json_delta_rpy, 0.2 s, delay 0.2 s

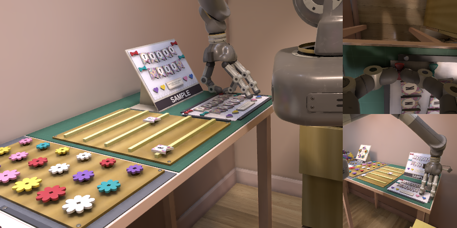R 347 -509 2, -5 1 -100, -94 33 5, 3, tips 0 -15 158, 30 111 167, 0 11 160, -30 111 167. Camera 151 700 321, 29 -91 -30, -96 -28 -9

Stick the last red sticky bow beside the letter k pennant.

{"arm": {"grip": 0.07}}
